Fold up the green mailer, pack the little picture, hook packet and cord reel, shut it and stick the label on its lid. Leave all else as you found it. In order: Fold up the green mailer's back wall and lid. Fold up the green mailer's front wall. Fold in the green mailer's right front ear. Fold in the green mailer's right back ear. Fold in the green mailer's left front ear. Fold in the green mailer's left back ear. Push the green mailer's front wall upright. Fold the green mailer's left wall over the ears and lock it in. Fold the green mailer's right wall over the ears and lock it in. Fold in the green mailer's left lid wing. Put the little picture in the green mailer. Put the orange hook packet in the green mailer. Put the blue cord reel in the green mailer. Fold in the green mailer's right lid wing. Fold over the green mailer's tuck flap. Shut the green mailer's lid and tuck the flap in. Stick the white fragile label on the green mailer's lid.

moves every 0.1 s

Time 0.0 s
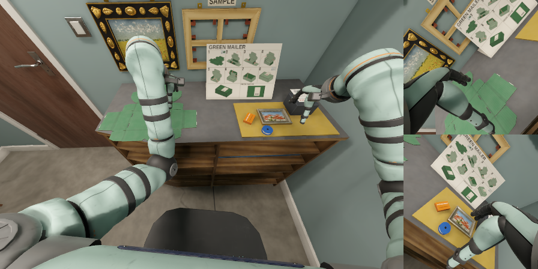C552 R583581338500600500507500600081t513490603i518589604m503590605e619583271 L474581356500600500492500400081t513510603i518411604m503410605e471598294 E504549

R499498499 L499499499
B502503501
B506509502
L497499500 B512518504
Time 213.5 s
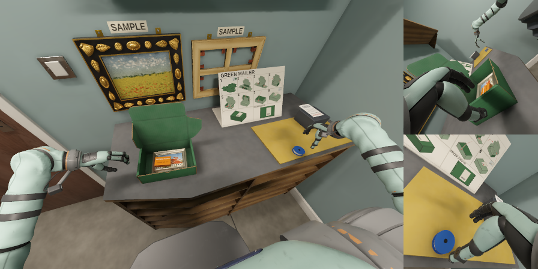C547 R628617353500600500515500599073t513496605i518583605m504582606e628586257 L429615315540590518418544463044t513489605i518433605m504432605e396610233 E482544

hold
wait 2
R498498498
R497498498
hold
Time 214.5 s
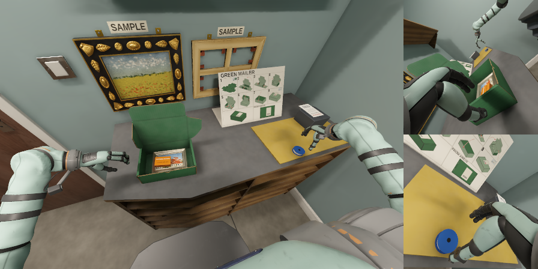C547 R628622353499600500515500599073t513496605i518583605m504582606e627587257 L429615315540590518418544463044t513489605i518433605m504432605e396610234 E482544

R499532499
R499531499
R499526499
R500519499e492513500
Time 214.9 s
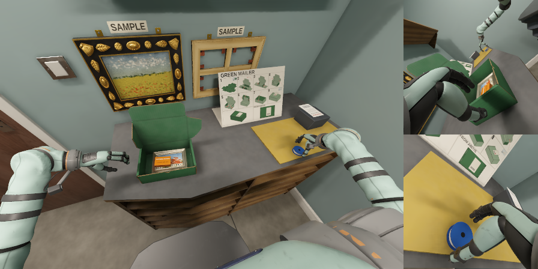C547 R628635353499600500515500599073t513496605i518583605m504582606e623594256 L429615315540590518418544463044t513489605i518433605m504432605e396610233 E482544

R500512499e494510500
R499508498
R499503498
R500500499
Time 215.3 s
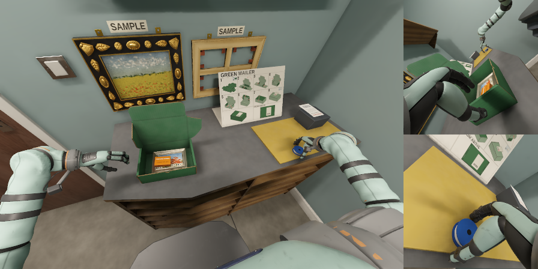C547 R628638353499600500515500599073t513496605i518583605m504582606e621597256 L429615315540590518418544463044t513489605i518433605m504432605e396610233 E482544

hold
Rt500505500i500495500m500496500
hold
Ri500495500
Rt499504500i500495500m500495500
Rt499504500i500495500
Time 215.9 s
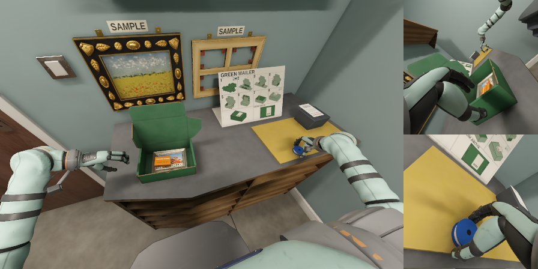C547 R628638353500600500515500599062t513502605i518576605m504578605e621597256 L429615315540590518418544463044t513489605i518433605m504432605e396610233 E482544

Rt500504500i500495500m500495500
Rt500504500i500495500m500495500
Rt500504500i500495500m500495500
Rt500504500i500495500m500495500
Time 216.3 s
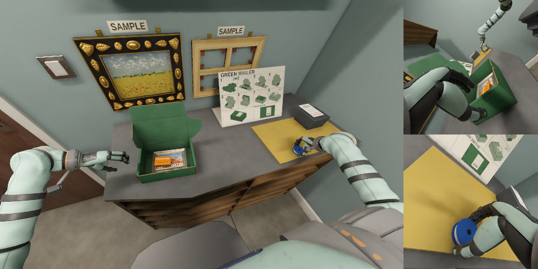C547 R628638353500600500515500599052t513507605i517570605m504573605e621597256 L429615315540590518418544463044t513489605i518433605m504432605e396610233 E482544

Rt500504500i500495500m500495500
Rt500499500i501500500m500495500
Rm500495500
Ri500501500m500495500
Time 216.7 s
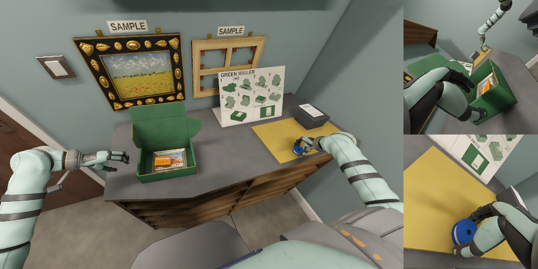C547 R628638353500600500515500599050t513506605i518569605m504568605e621597256 L429615315540590518418544463044t513489605i518433605m504432605e396610233 E482544

Rm500495500
Rt500502500i499499500m500499500
Rt500507500i500496500
Rt500512499i500493499m500498499
Rt500512499i500493499
Rt501512499i500492499m500495499
Rm500494499
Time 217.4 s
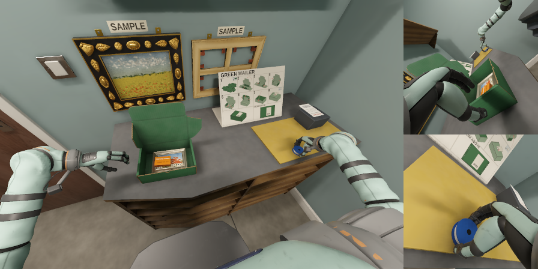C547 R628638353499600500515500599046t513508604i518567605m504567605e621597256 L429615315540590518418544463044t513489605i518433605m504432605e396610233 E482544

R499496499
R499491499
R500487499
R500484498
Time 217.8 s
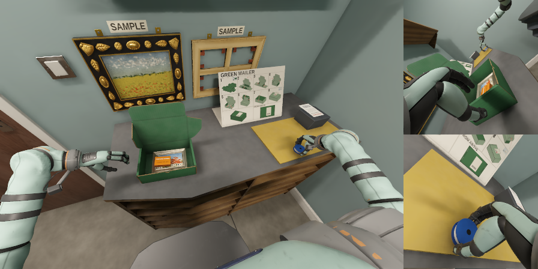C547 R628635353499600500515500599046t513508604i518567605m504567605e622595256 L429615315540590518418544463044t513489605i518433605m504432605e396610233 E482544

R500479499
R500473499
R500476499
R499488499
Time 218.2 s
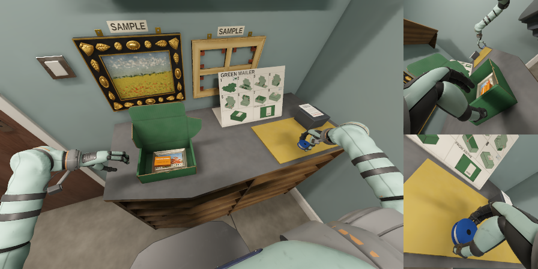C547 R628626353499600500515500599046t513508604i518567605m504567605e625590256 L429615315540590518418544463044t513489605i518433605m504432605e396610233 E482544

hold
hold
hold
R487479497
R471463496500499500500
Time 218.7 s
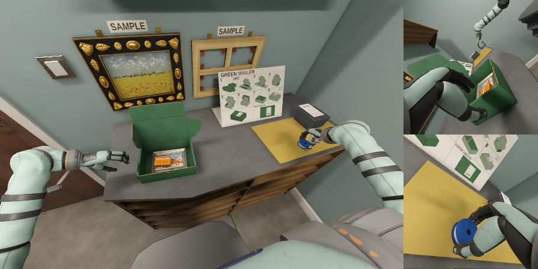C547 R625622352500600500515500599046t513508604i518567605m504567605e626589256 L429615315540590518418544463044t513489605i518433605m504432605e396610233 E482544

R454471495500497500500e505489505
R442486494499495500500e500498508
R436494494499493500500
R435496494499491500500
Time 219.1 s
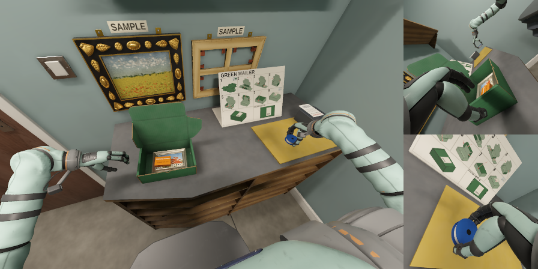C547 R606615351500600500510500600046t513508604i518567605m504566605e627586260 L429615315540590518418544463044t513489605i518433605m504432605e396610234 E482544

R436496493499491501500
R436496493500491501500e494501526
R435496494500491501500e490503532
R435496494499491501500e487503538
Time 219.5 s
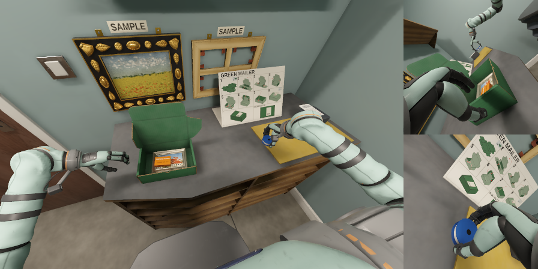C547 R575614348501600499495501600046t513508604i518567605m504566605e625585272 L429615315540590518418544463044t513489605i518433605m504432605e396610233 E482544

R436496493499491501500e482505541
R435496493499491501500e475509543
R435495494499490501500t499512499e468512543
R435495494499490501500e462514543
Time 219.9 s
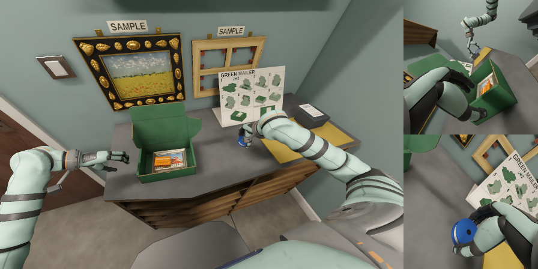C547 R547613346501600498482502598046t513508604i518567605m504566605e614589290 L429615315540590518418544463044t513489605i518433605m504432605e396610233 E482544

R435496493499491501500e456515541
R436496493500491501500e452514537
R436497492500491501500e449512533
R436498491499491501500e446510529
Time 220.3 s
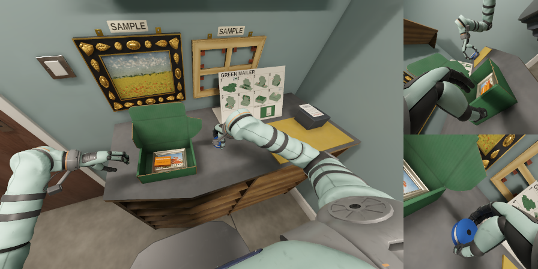C547 R519612343501600497469503595046t512508604i518567605m504567605e594594306 L429615315540590518418544463044t513489605i518433605m504432605e397610233 E482544

R436498490499494501500e443508524
R437500489500497501500e441506518
R438505488e441506511
R442513489
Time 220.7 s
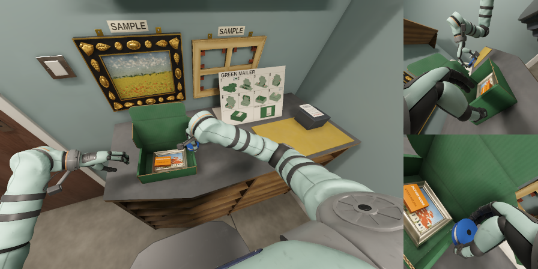C547 R491614339502600496463504593046t512508604i518567605m504567605e568597315 L429615315540590518418544463044t513489605i518433605m504432605e397610233 E482544

R457530492t501512499i499493499m500495499
R473545494
R487543496
R497532498
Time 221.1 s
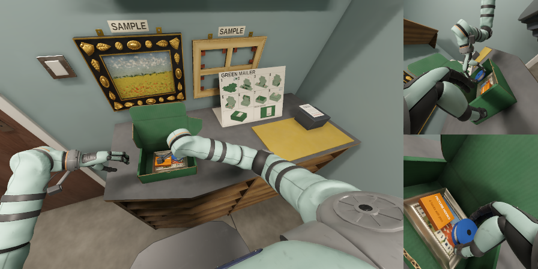C547 R478628336502600496463504593046t512508604i517567605m504567605e558603311 L429615315540590518418544463044t513489605i518433605m504432605e397610233 E482544

R501522499
R501514499
R501507499
hold
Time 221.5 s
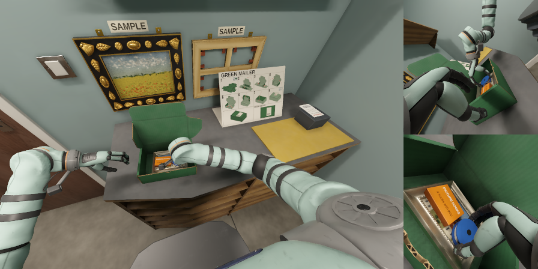C547 R477637336501600497463504593046t512508604i517567605m504567605e559605309 L429615315540590518418544463044t513489605i518433605m504432605e397610233 E482544

hold
hold
hold
hold
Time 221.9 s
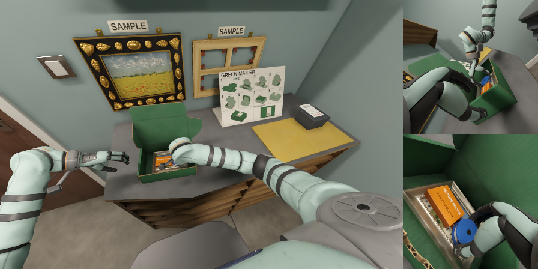C547 R477637336501600496463504593046t512508604i517567605m504567605e559605309 L429615315540590518418544463044t513489605i518433605m504432605e397610233 E482544

hold
hold
hold
hold
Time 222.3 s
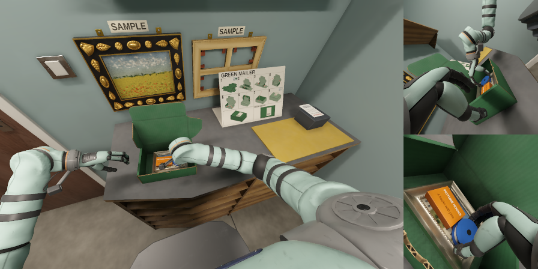C547 R477637336501600496463504593046t512508604i517567605m504567605e559605309 L429615315540590518418544463044t513489605i518433605m504432605e397610233 E482544

hold
hold
Rt501511499m500496499 L503501500
R501498500t500505500i500497500m500498500 L513515504
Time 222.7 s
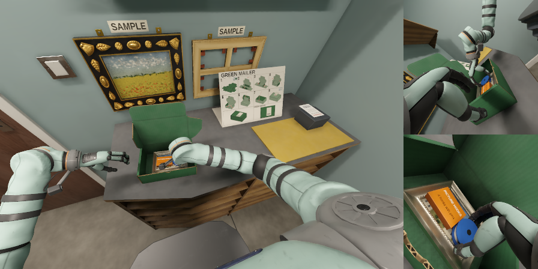C547 R477637336501600496463504593046t512508604i517567605m503567605e559605309 L429615315540590518418544463044t513489605i518433605m504432605e397610233 E482544

Rt500499500i500501500m500501500 L522528508499501501500
R501497499 L517525506
R501496499t500499500i500502500m500502500 L507517502
R500494499t500498500i500502500m500502500 L501513499e510507499
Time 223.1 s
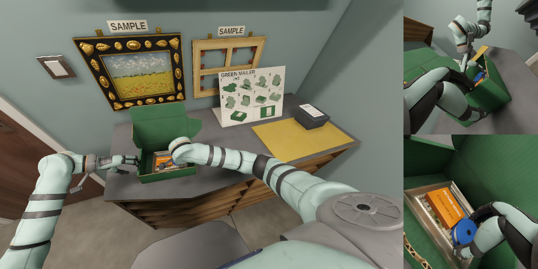C547 R477637336501600496463504593049t512506604i517568605m503568605e559605309 L435625317540590517417543464044t513489605i518433605m504432605e403614234 E482544

R500493499t500497500i500503500m500503500 L499514498
R500489500t500493500i500509500m500510500 L500514499499500501500m500503501
R500484502t500495500m500509500e497494506 Lm500506502
R501475502t500497500e496491508 L502511501i500505500m500509502
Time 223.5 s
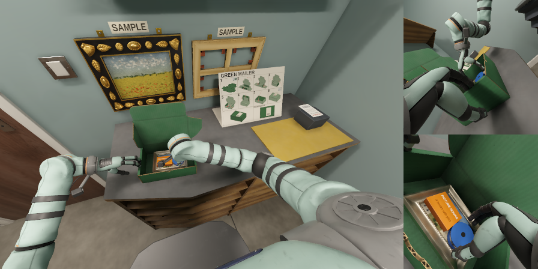C547 R477632337501600497463503593062t512501605i517576605m503576605e558603312 L434627318542589519419546465049t513489605i518428605m503426604e405616235 E482544

R501466500 Li500506500m500510502
R501459496 Li500507500m500511502
R504458493500498500500t500498500i500503500m500503500 Li500507500m500512503
R513467499502486504500t500495500i500506500m500506500 Li500508500m500513503
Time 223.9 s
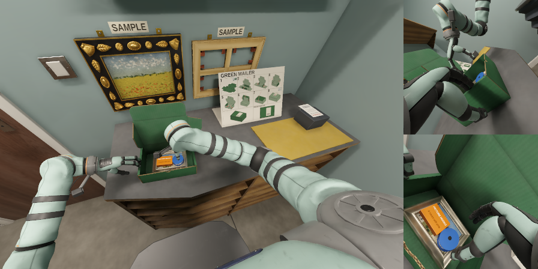C547 R478615335500600497462503593066t512500604i517578605m503579605e555600315 L434627318543588520419547465049t513489605i518429605m504427604e405616235 E482544

R523478506505473508500 Li500508500m500514502
R529482510506467509500 Li500508500m500515502
R530483511506466510500 Li500508500m500516501
R529484512506466510500e551495486 Li500508500m500516501
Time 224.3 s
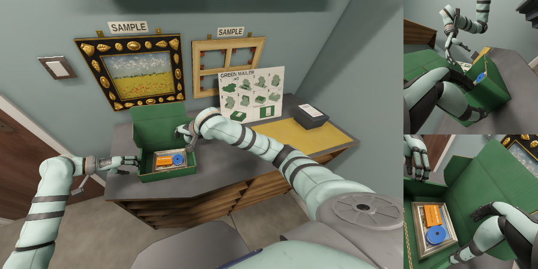C547 R488607338487599502426489566076t512495604i518584605m503584605e577597314 L434626318543588520419547465046t513489605i518432605m503429605e404616235 E482544

R528484512506466510500e542495485 Lm500516501
R527483512506466510500e534493488 Lm500516500
R526483513506466510500e524492492
R525484515506466510500e512493497 Lm500516499
